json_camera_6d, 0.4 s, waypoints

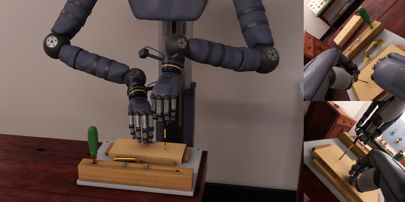R -12 116 1421, 7 100 -3, 13 -4 -99, 1, tips 16 39 123, 21 55 125, 4 55 125, -12 56 122, -27 58 110. L 25 51 1357, 1 93 36, 37 -33 87, 0, tips 12 -46 122, 21 -53 124, 4 -56 125, -12 -54 121, -27 -57 109. Base. Camera 652, -1 -93 -36
{"right": {"position": [-0.012, 0.116, 1.421], "rotation": [0.988, -0.068, 0.136, 0.133, -0.036, -0.990], "gripper": 0.001, "thumb": [0.016, 0.039, 0.123], "index": [0.021, 0.055, 0.125], "middle": [0.004, 0.055, 0.125], "ring": [-0.012, 0.056, 0.122], "little": [-0.027, 0.058, 0.110]}, "left": {"position": [0.025, 0.051, 1.357], "rotation": [-0.930, -0.120, 0.348, 0.368, -0.335, 0.867], "gripper": 0.000, "thumb": [0.012, -0.046, 0.122], "index": [0.021, -0.053, 0.124], "middle": [0.004, -0.056, 0.125], "ring": [-0.012, -0.054, 0.121], "little": [-0.027, -0.057, 0.109]}, "base": [0.000, 0.000, 0.000]}

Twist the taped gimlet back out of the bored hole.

{"right": {"position": [-0.012, 0.124, 1.425], "rotation": [0.989, -0.061, 0.134, 0.133, -0.015, -0.991], "gripper": 0.016, "thumb": [0.015, 0.023, 0.126], "index": [0.021, 0.055, 0.125], "middle": [0.004, 0.054, 0.125], "ring": [-0.012, 0.056, 0.122], "little": [-0.028, 0.058, 0.110]}, "left": {"position": [0.030, 0.028, 1.348], "rotation": [-0.809, -0.200, 0.553, 0.588, -0.292, 0.754], "gripper": 0.041, "thumb": [0.015, -0.019, 0.124], "index": [0.021, -0.075, 0.126], "middle": [0.004, -0.075, 0.126], "ring": [-0.012, -0.076, 0.121], "little": [-0.027, -0.077, 0.109]}, "base": [0.000, 0.000, 0.000]}
